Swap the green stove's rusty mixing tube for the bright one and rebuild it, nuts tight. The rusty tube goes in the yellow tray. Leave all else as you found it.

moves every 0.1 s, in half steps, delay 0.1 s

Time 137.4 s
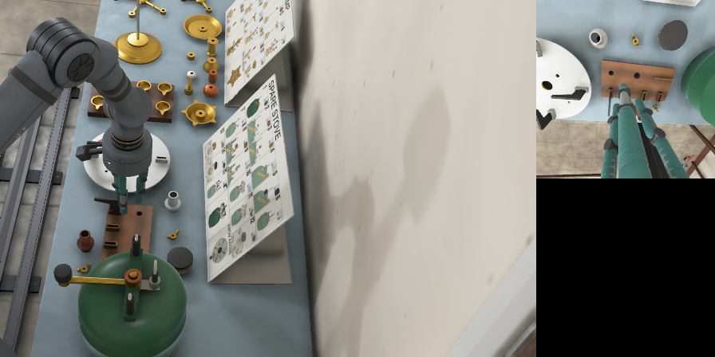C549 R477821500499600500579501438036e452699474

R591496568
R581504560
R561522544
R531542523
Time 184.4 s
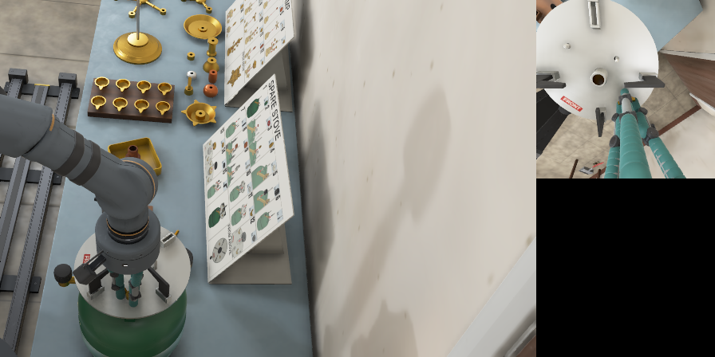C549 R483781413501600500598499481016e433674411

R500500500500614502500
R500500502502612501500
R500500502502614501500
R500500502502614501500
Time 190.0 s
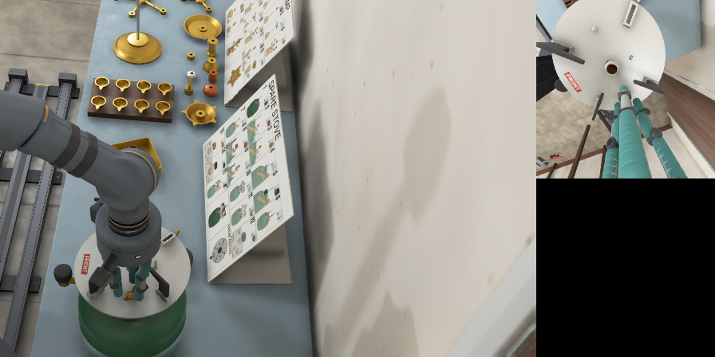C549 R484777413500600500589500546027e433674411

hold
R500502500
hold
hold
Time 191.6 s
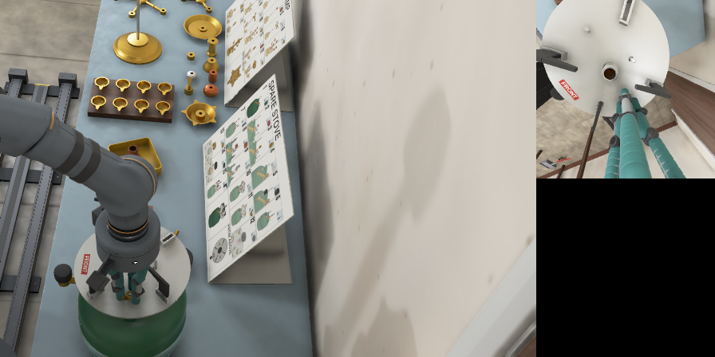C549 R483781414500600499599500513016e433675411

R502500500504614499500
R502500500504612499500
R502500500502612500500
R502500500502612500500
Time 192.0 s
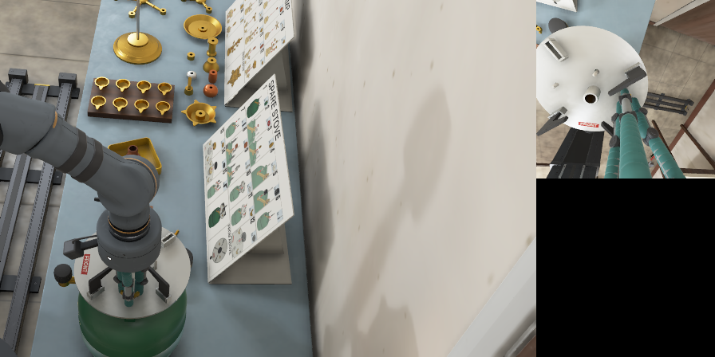C549 R484781414500600499574500433016e434674412

R502500500504614499500
R502500500504614499500e499502494
R502500500502612500500
R502500500502612500500
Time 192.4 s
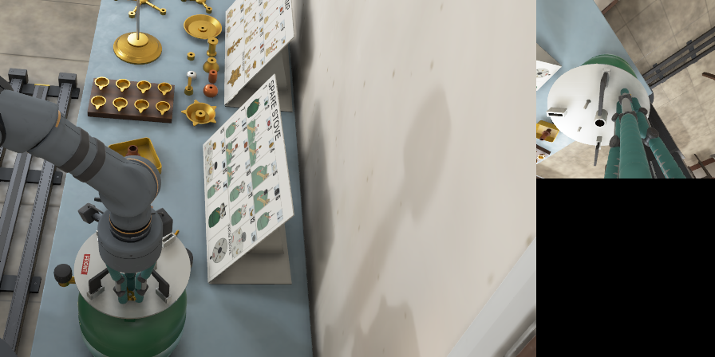C549 R484781413499600499496499400016e435674412

R502500500501614498500
R502500500501614498500
R500500500501614498500
R500500500501612498500
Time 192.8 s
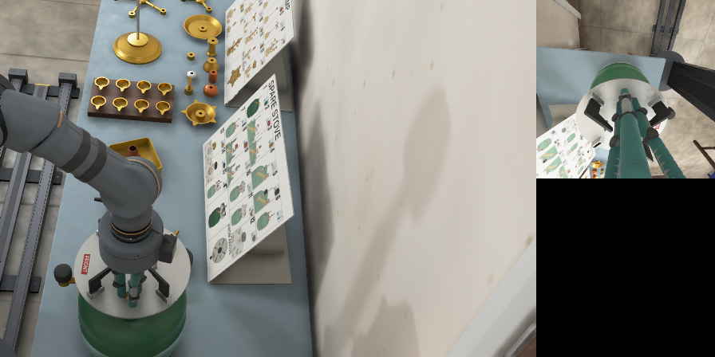C549 R484781413499600499421499439016e435673413

R500500500501612498500
R500502500501614498500
R500502500500612498500e496498499
R500502500500612498500
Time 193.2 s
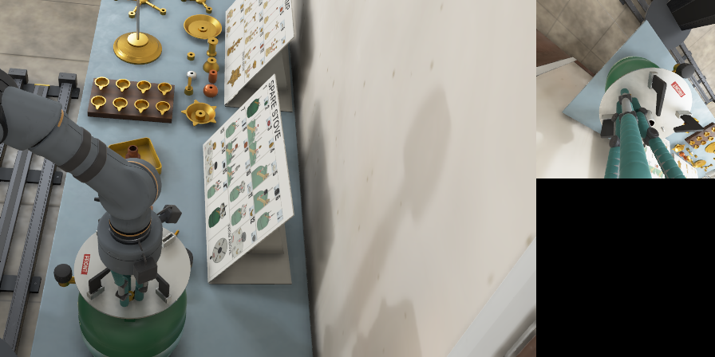C549 R484781413499600500402499521016e435673414

R500502500500612498500
R500502500500614500500
R500502500500614500500
R500502500500612500500
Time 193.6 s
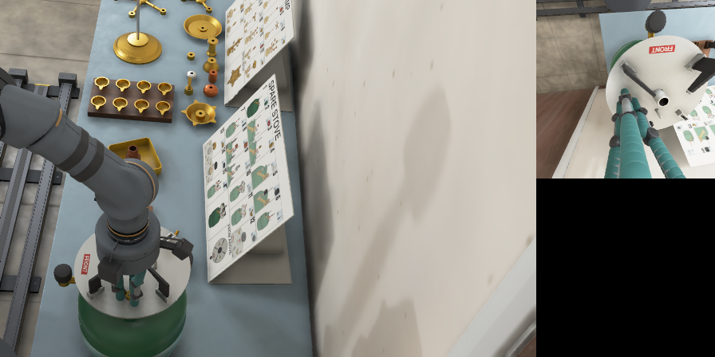C549 R483781413500600501453500588016e435671415

R500502500500586502500
R500502500500540502500
hold
hold
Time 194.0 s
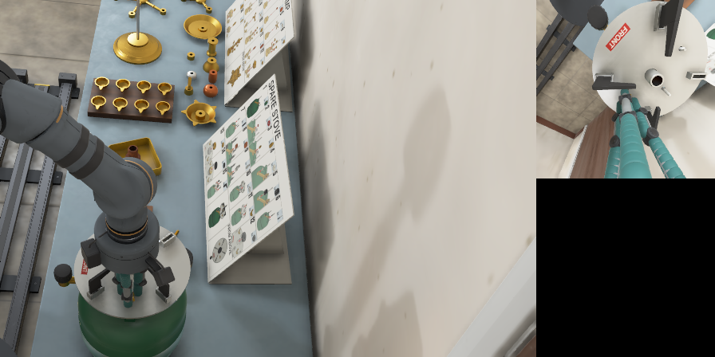C549 R483781413501600500502500600016e435671416

R500502500500500502511
hold
hold
hold
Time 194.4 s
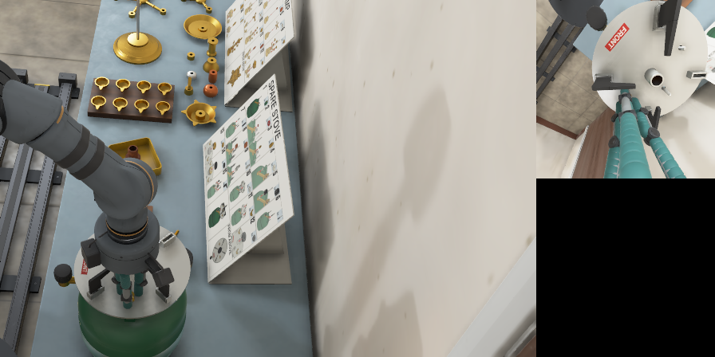C549 R483781413500600500502500600026e436671416

R500496500
R500478502
R502464501500492500500
R502474500498452500500
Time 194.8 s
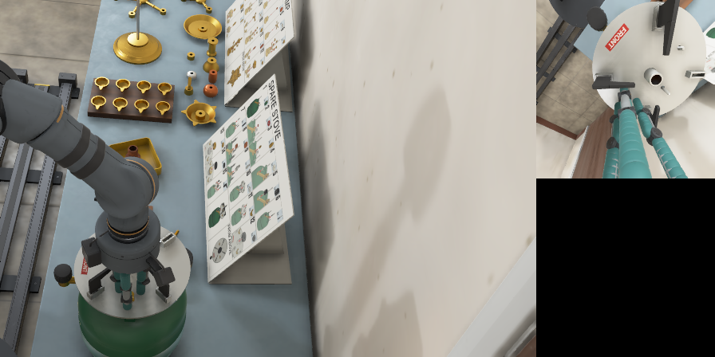C549 R484778413500600500501500600027e434670416

R500492500498410500500
R500502500500390500500
R500502500500386500500
R500500500500386498500
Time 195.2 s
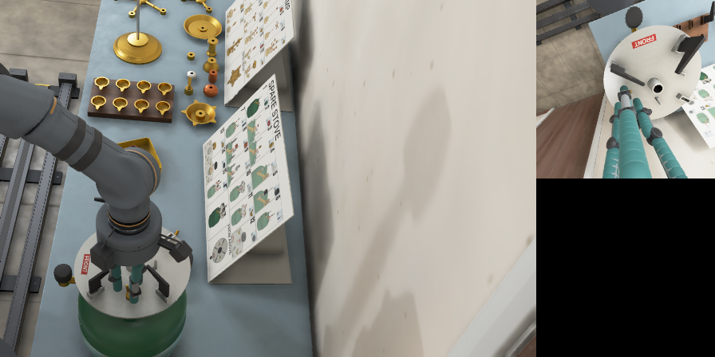C549 R484776413500600500438500578027e433671415

R500498500500386498500e495506487
R500498500500386500500
R500500498500386500500
R500502500500386500500
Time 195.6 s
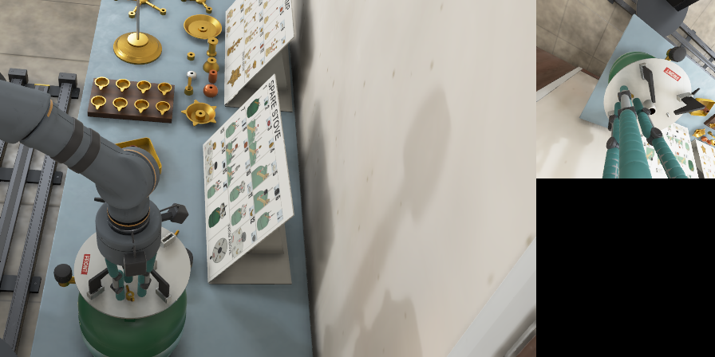C549 R484775413500600500400500502027e432671413

R500500502500388500500
R500500500500388500500
R500500498500386498500
R500500500500386498500
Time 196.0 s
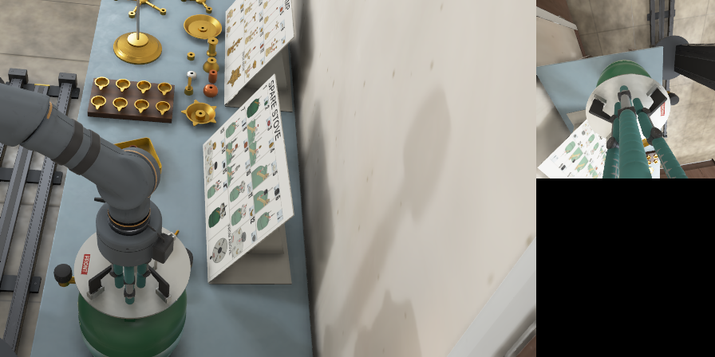C549 R484776413500600500434500425027e432672412

R500500500498388500500
R500500500498388500500
R502500500500386500500
R500500500500386500500
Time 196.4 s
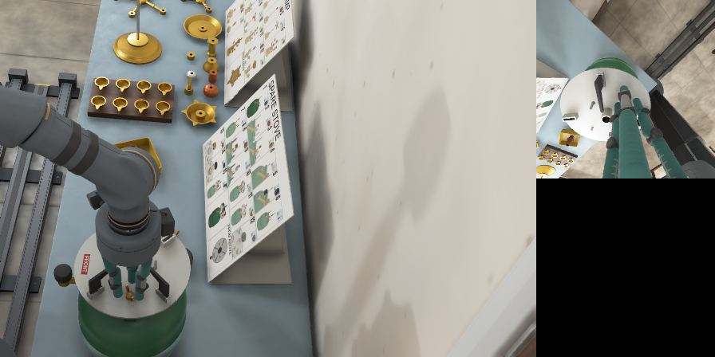C549 R484776413500600500515500401027e432672412

R500500500500388500500
R500500500498388500500
R500500500498386500500
R500500500500386500500
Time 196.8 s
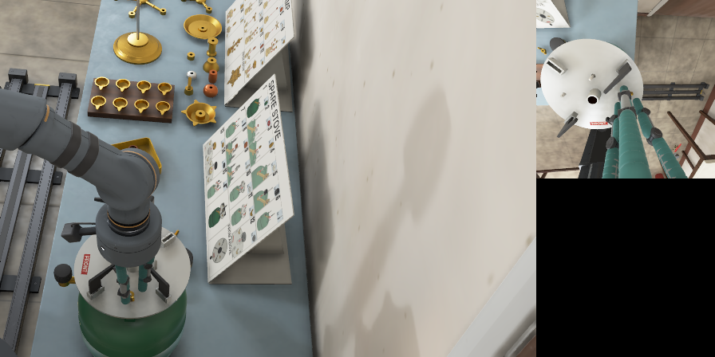C549 R484776413500600500585500448027e431673411

R500500500500388500500
R500500500500388498500
R500504500500394498500
R500520500500436500500
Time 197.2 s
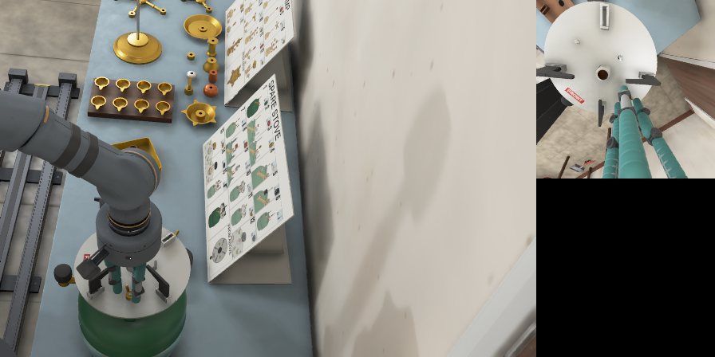C549 R484776413500600500595500531027e431673411

R502534501498478500500
R502526501
hold
R500500500
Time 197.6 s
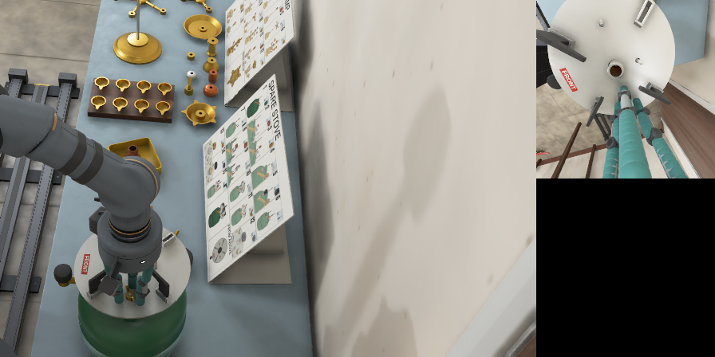C549 R484781414500600500587500549027e434675411

hold
R502500500502500500482
hold
R500500500500500500500
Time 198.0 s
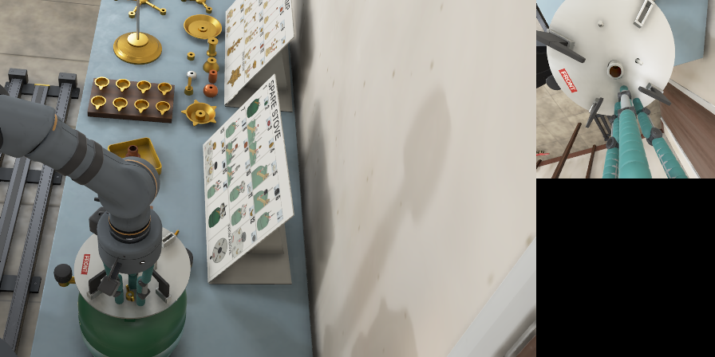C549 R484781414500600500587500549025e434675411

hold
hold
hold
hold
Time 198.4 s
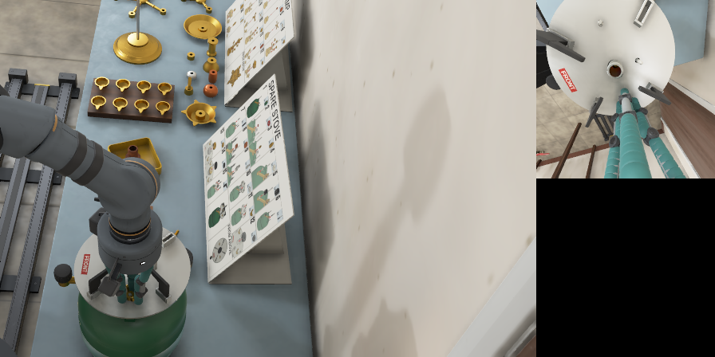C549 R484781413500600500587500549017e434675411

hold
R500498502501508498500
R500498500501548498500e495504495
R502498500502592500500
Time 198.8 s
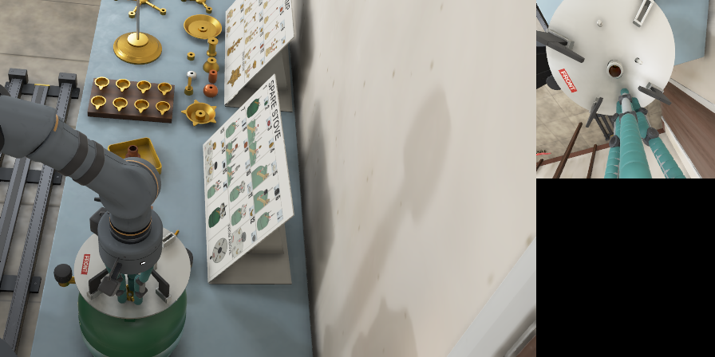C549 R484781413500600500591501542016e434676411

R502498500502610500500
R502498500501612498500
R502498500501614498500
R502498500501614498500
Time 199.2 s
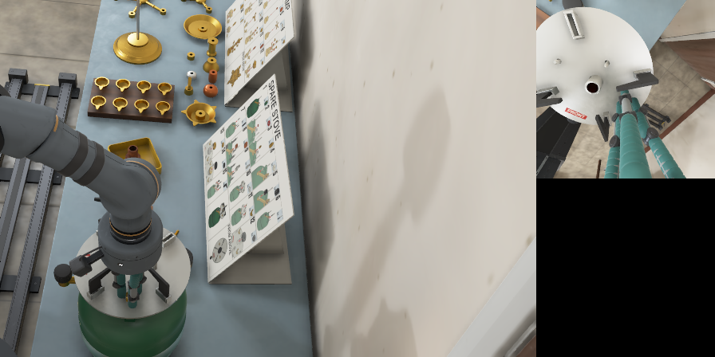C549 R484781413499600500592501461016e434675411

R502498500501612498500
R502498500501612498500e495498495
R502498500501614498500
R502500500501614498500
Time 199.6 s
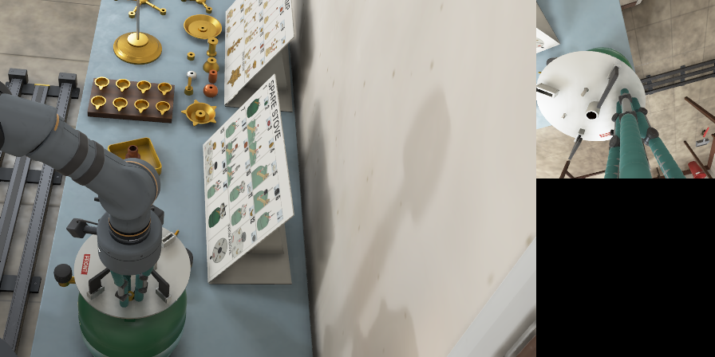C549 R483781413499600500529500404016e434675411

R502500500500614498500
R502500500500614500500
R502500500500612500500
R502500500500612500500
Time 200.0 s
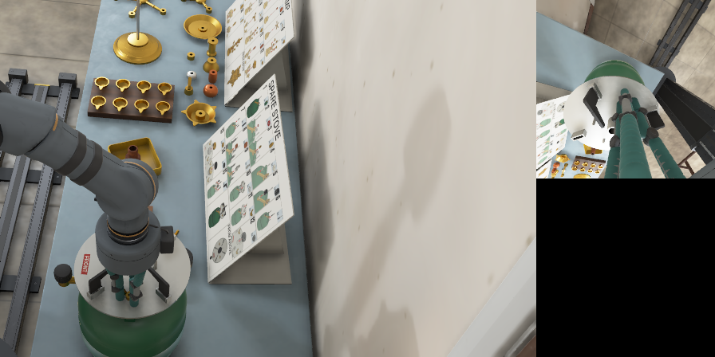C549 R483781413500600500445500416016e434674412

R502500500500614500500
R502500500500614502500
R502500500500614502500e500502500
R502500500502612500500
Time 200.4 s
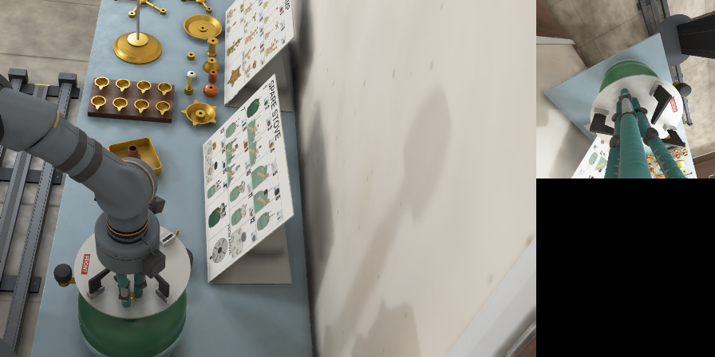C549 R483781413500600500401500488016e434673413

R502500500502612500500
R502500500502614501500
R502500500502614501500
R500500500502614501500
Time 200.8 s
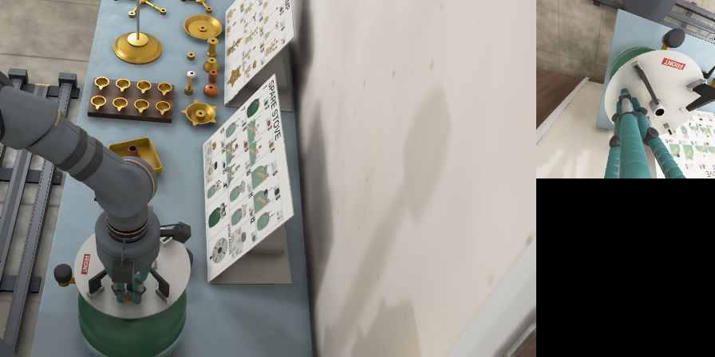C549 R483781414500600500427501568016e435672414

R500500500502612501500
R500500500502606501500
R500500500502566500500
R500500500502522500500
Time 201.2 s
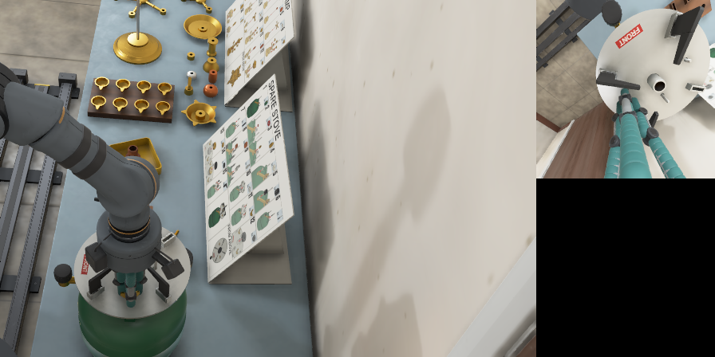C549 R484781414500600499498501600016e436672416

hold
hold
R498500500502500500511
hold
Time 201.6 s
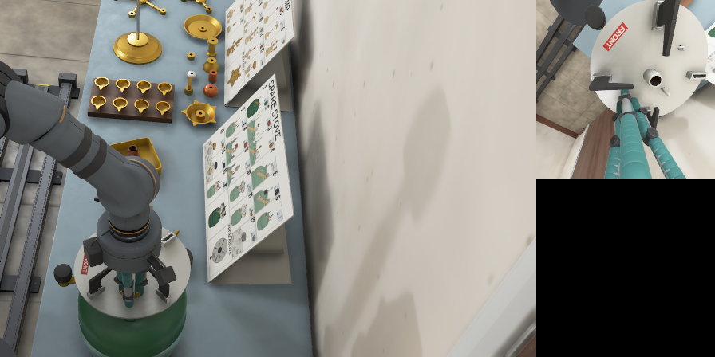C549 R484781414500600499501501600016e436672416

hold
hold
R501488498
R501470498
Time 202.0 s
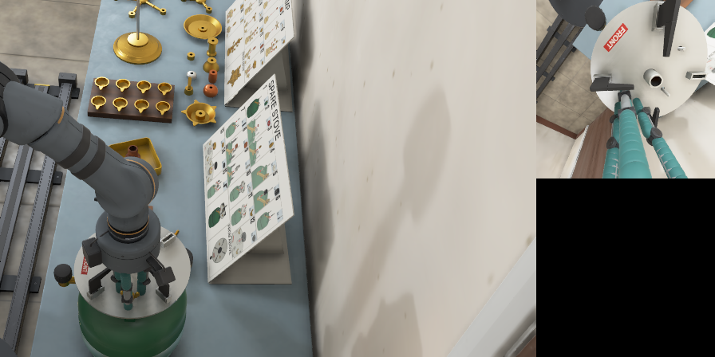C549 R483781414500600500501500600027e435671416

R500468498500474500500
R500482500500428500500
R500496500498396500500
R502502500498386500500
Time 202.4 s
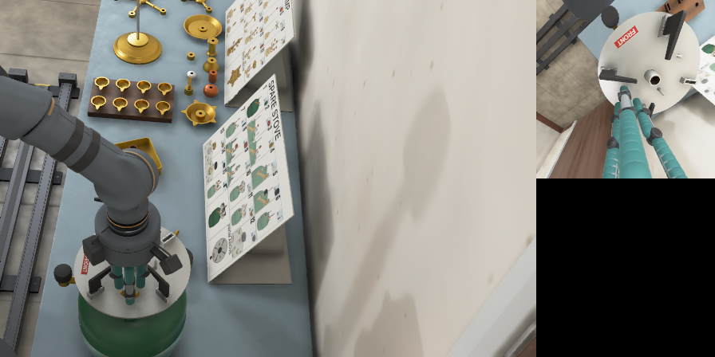C549 R484776413500600500466500594027e433671415

R502502500500386500500e498508486
R500500500500386500500
R498500499500386500500
R500500500500388498500
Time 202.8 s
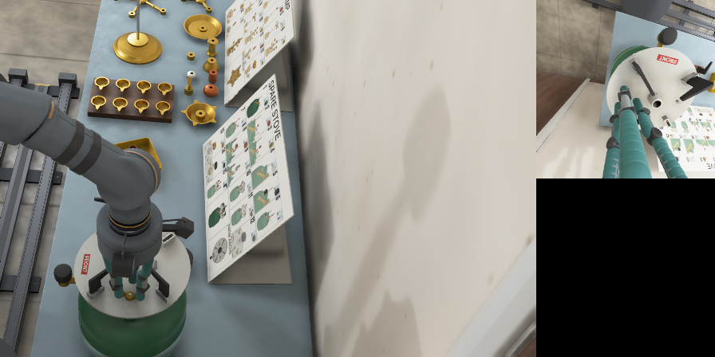C549 R484776413500600500406500534027e432672413

R502500501500388498500
R500500500500386500500
R500500500500386500500
R500500500500388500500
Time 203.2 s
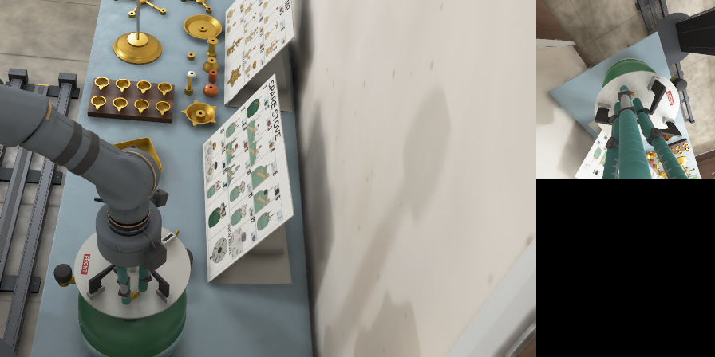C549 R484776413500600500414500450027e432672412

R500500500498388500500
R500500500498386499500
R500500500500386500500
R500500498500388500500
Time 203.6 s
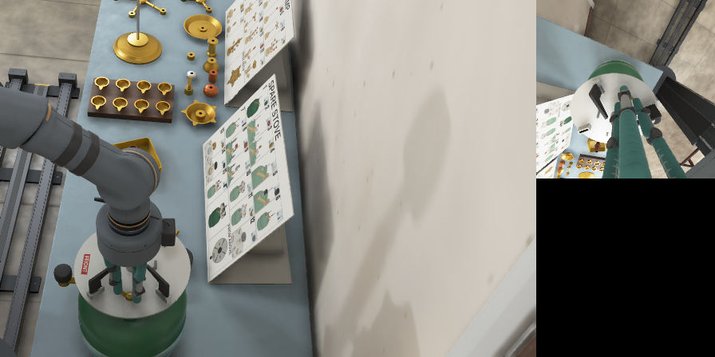C549 R484776413500600500483500401027e432673412

R500500500500388500500
R500500500500386500500
R500500500498386500500
R500500500498388499500
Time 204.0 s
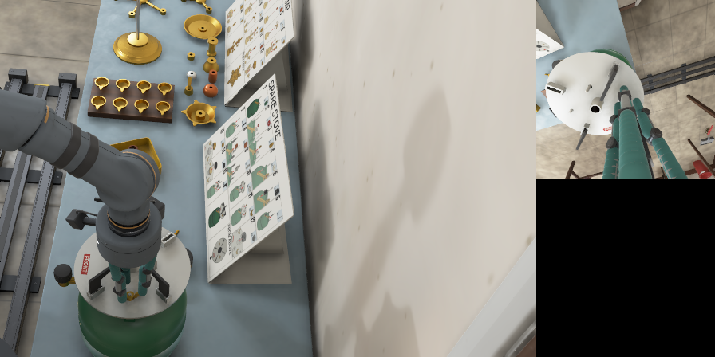C549 R484776413500600500564500423027e431673411

R500500500500388498500
R500500500500386500500
R500500500498386500500
R500500500498386500500
